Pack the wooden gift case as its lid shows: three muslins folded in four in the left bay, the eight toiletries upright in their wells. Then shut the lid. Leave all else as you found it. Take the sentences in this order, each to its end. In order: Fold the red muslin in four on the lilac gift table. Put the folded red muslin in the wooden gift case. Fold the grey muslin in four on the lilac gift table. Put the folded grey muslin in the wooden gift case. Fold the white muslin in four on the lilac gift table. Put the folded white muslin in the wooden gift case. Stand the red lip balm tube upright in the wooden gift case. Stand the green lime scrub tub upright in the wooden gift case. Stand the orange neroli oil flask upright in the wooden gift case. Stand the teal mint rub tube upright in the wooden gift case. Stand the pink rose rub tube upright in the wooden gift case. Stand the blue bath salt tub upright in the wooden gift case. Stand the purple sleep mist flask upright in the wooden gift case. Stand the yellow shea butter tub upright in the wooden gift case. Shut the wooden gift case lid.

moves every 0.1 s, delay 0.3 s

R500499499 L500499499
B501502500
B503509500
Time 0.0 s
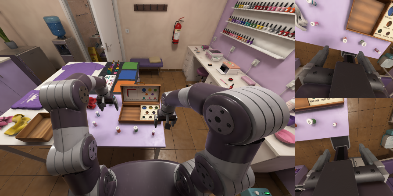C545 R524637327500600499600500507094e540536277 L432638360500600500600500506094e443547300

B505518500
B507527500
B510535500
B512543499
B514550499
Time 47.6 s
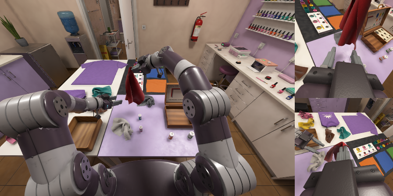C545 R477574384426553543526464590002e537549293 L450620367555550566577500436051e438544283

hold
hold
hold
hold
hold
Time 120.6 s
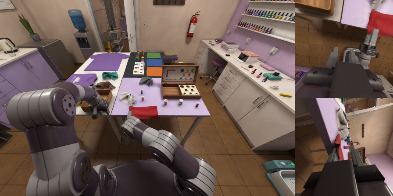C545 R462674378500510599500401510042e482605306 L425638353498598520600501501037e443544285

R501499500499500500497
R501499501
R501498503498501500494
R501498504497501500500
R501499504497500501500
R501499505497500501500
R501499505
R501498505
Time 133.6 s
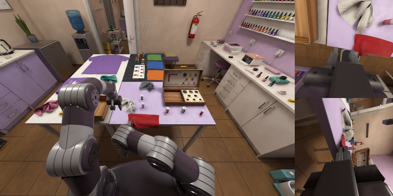C545 R462678357500517599500401517006e476602294 L444650371500600509600500500037e448556307

L518525506498500499500
L517528505498500500500
L516530504498500500500
L501499499500500500500
hold
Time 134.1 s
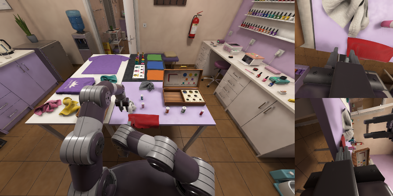C545 R462678357500517599500401517006e476602294 L455665376500600502600500500037e453566317

hold
hold
hold
hold
hold
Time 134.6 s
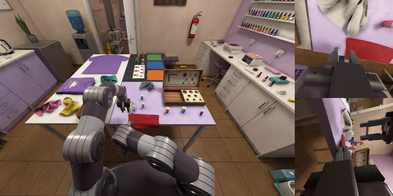C545 R462678357500517599500401517006e476602294 L454663376500600503600500500037e453567317

hold
hold
hold
R501500499e499501501 L501500499e500499502
Re499501501 Le500496504
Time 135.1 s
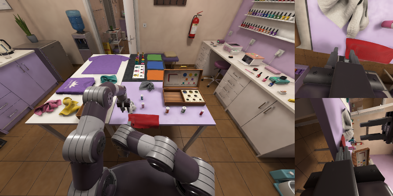C545 R462678357500517599500401517006e476602294 L454663376500600503600500500037e453566317

Re499501501 Le500494505
Re499500501 Le500494506
Re498500502 Le501494506
Re499500502 Le501494506
R501500499e500500501 Le501495505
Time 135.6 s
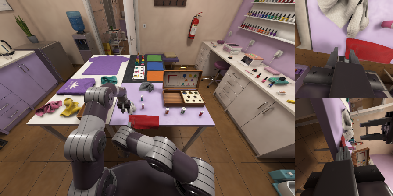C545 R462683357500517599500401517006e475607294 L454668376500600503600500500037e453569319

Re500500501 Le501496504
Re500500501 Le501497504
Re501499501 Le501497503
Re501499501 Le499497503
Re501499501 Le500498503
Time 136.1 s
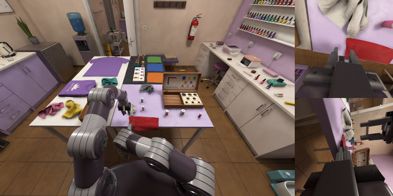C545 R462689357500517599500401517006e475613294 L454675376500600503600500500037e453572321

Re501499500 Le501498502
Re501499500 Le501498502
R501498499e501499500 Le501498502
Re501499500 Le500499502
Re501500500 Le500499501
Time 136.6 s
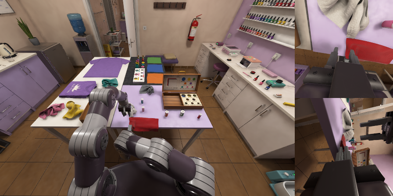C545 R462693357500517599500401517006e475616294 L454678376500600503600500500037e453574322

Re500500500 Le500499501
Re500499501 L501498499e501499501
Le500498502
hold
hold
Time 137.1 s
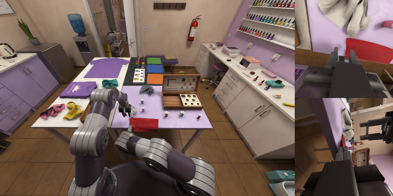C545 R462694357500517599500401517006e475618294 L454680375500600503600500500037e453575323

hold
hold
hold
hold
hold
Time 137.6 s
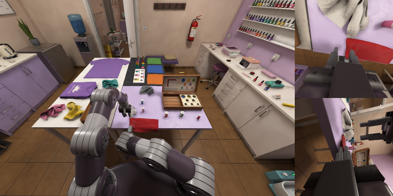C545 R462695357500517599500401517006e475619294 L454680375500600503600500500037e453575323

hold
hold
hold
hold
hold
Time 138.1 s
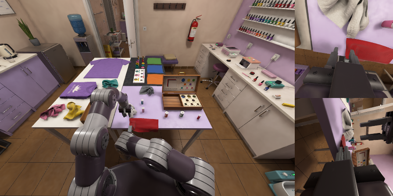C545 R462695357500517599500401517006e475619294 L454680375500600503600500500037e453575323

hold
hold
hold
R501499499500500502500 L502500498
R501498499500501505500 L503501497
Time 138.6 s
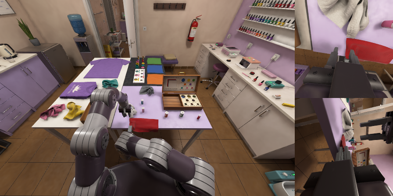C545 R462695357500517599500401517006e475619294 L454680375500600503600500500037e453575323

R501497499500502509500 L504503496
R501496499500502512500 L505504495499500500500
R502496499500502513500 L505505494
R502496500500503514500 L506506493
R502496499500503514500 L506506493
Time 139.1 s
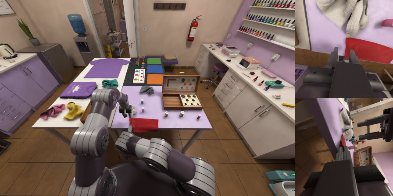C545 R462694357500517598512402517006e475618294 L455682374500600502600500500037e454576323

R502496499500502514500 L506505493499500500500
R501496499501502514500 L506505493
R501496499500503514500 L505506494500500500503
R501497499500503514500 L505506494500500500500
R502497499500502513500 L505505494
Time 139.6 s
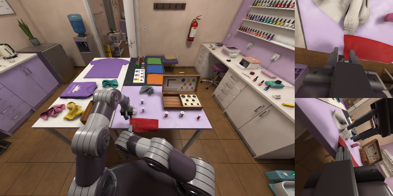C545 R463693357500517599539409516006e476616294 L458686371500600501600500500037e455577324

R501497499500502509500 L505504495499500500500
R501497499500501506500 L504502497
hold
hold
hold
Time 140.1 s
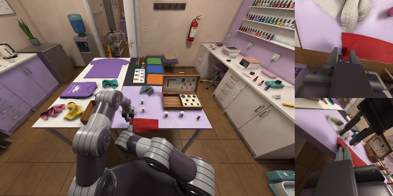C545 R463691357500518598557419514006e476615293 L460689369500600500600500500040e457578324

hold
hold
hold
hold
hold
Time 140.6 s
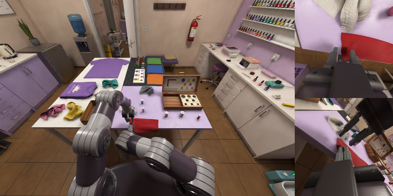C545 R463691357500518598557419514006e476615293 L460689369500600500600500500040e457578324

hold
hold
hold
hold
hold
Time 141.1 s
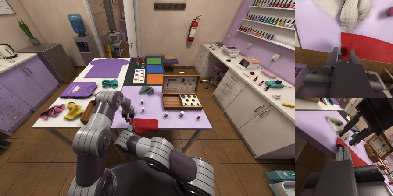C545 R463692357500518598557419514006e476615293 L460689369500600500600500500040e457578324

hold
hold
hold
hold
hold
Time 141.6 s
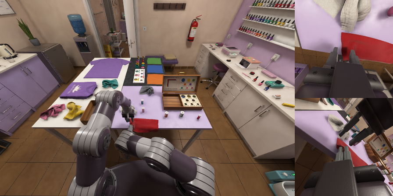C545 R463692357500518598557419514006e476615293 L460689369500600500600500500040e457578324

hold
hold
hold
hold
hold
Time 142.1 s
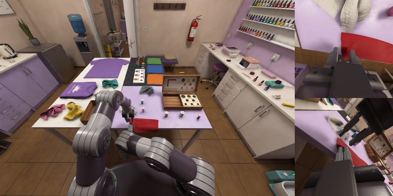C545 R463692357500518598557419514006e476615293 L460689369500600500600500500040e457578324

hold
hold
hold
hold
hold
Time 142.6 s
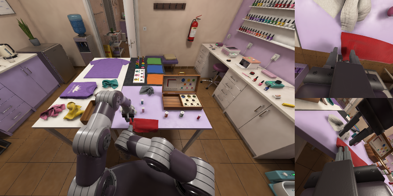C545 R463692357500518598557419514006e476615293 L460689369500600500600500500040e457578324

hold
hold
hold
L501500499
L501502498
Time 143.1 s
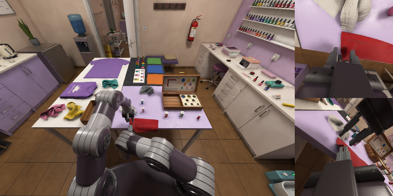C545 R463692357500518598557419514002e476615293 L460689369500600500600500500040e457578324

L501504498
L501504499
L501504499
L501504499
L501505499
L501505498
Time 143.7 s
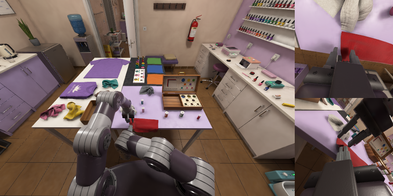C545 R463692357500518598557419514002e476615293 L460691368500600500600500500040e457580325

L501505498
L501504499
L501504499
L500504499
L500504499
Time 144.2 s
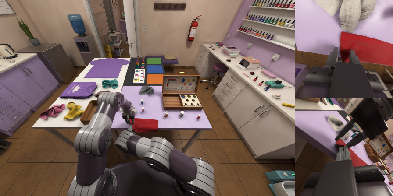C545 R463692357500518598557419514002e476615293 L460694368500600500600500500040e457582325

L501505499500501501500
L501505498
L501504498
L501502499
hold
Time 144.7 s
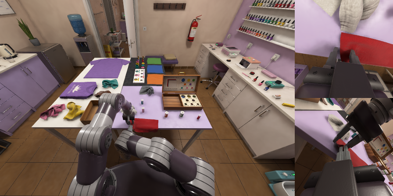C545 R463692357500518598557419514002e476615293 L460698368499600500600501499040e457584326

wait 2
L501501499
L501502499
L501502499
L500502499
hold
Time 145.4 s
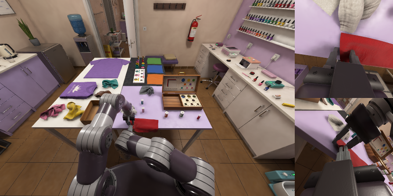C545 R463692357500518598557419515002e476615294 L461699368500600500600500499040e457585327

hold
L501502499
L502502499500500500495
L502502499
L502502499501500501496
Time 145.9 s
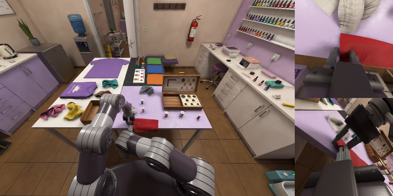C545 R463692357500518598557419515002e476615294 L461699368500600500600500499040e457585327

L503501499
L503502499500499500494
R501499499
L502502499500500501496
L503501499
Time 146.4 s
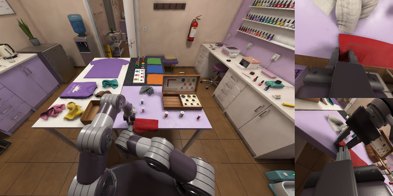C545 R463692357500518598557419515002e476615294 L462699368500600500600500500026e458586327

L503502499501500500496
L503502499501500500500
L502501499500500501496
L503501499
L503502499501500500495
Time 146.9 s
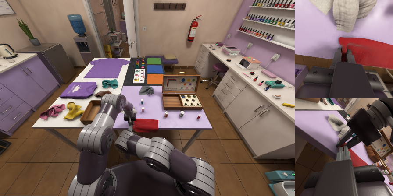C545 R463692357500518598557419515002e476615294 L463699368500600500600500500019e459586327

L503502499
L503502499500500500495
L503502499
L503502499
L503502499
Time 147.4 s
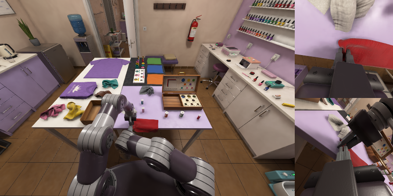C545 R463692357500518598557419515002e476615294 L464699368500600500600500500012e459586327

L503502499500500500494
L503502499
hold
L502502499
hold
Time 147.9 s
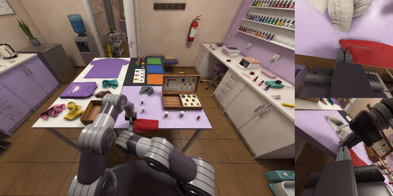C545 R463692357500518598557419514002e476615294 L465699368500600500600500499007e460586327

hold
hold
hold
L501502498
hold
hold
hold
L502502499
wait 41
R501499500500500500510
R501499500500500500507
R500499499
hold
hold
hold
L501502499501500500490
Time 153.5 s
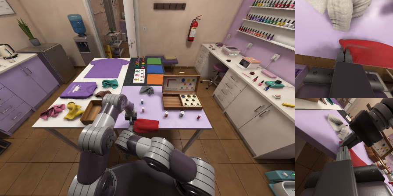C545 R463692357500518598557419514002e476615294 L465698368500600500600500499007e460586327

hold
R501499500500499500518
R501499499500497500500
R500499495501494501509
R500499489501489501500
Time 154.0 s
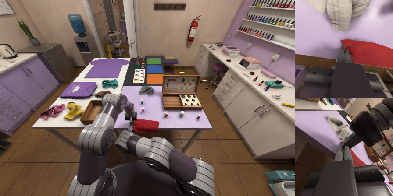C545 R463692357500518598557419515009e476615294 L465699368500600500600500499003e460586327

R502499483500484500500
R505499478500483500500
R507499479500484500504
R510499484499485499500
R518498490497488498500
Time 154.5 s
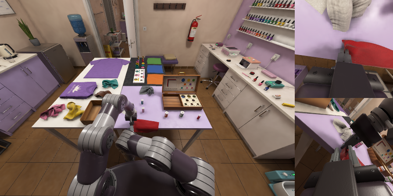C545 R464691350478517596553419527029e478614294 L465699368500600500600500499003e460586327

R532493495494492498500
R543487499493495497500
R548484501493496496500
R547484501493497498500
R538486501493501502500
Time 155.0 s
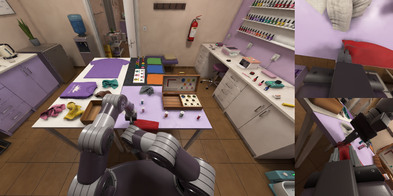C545 R477688345460526588543421543033e487607303 L465699368500600500600500499003e460586327

R529487503492505505500
R523488505492509508500
R519489506492511510500
R517490507491511510500
R516491508491510510503
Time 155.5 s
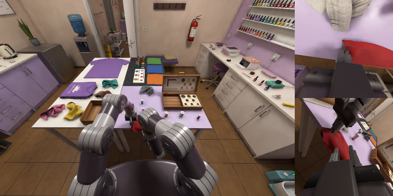C545 R496681347462538585549431553033e504596316 L465699368500600500600500499003e460586327

R515491509492510510500
R514491510492511510500
R513491509491511511500
R512492509491510510500
R512492509491510510500
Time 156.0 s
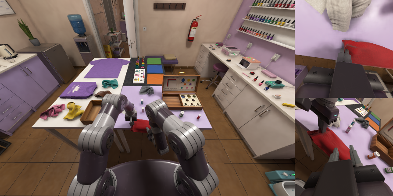C545 R505677351471545584571451551036e512585319 L465699368500600500600500499003e460586327

R512491509491510510500
R512491508491510510500
R513491507491511510500
R514491506492511510500
R515491505492510510500
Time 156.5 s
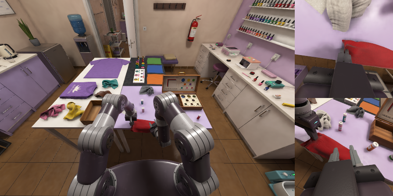C545 R511673356477554581586473543036e521573318 L465699368500600500600500499003e460586327

R517490503491510510500
R519489501490510508503
R522490498488510504500
R524490495486509500500
R527489491485508498500
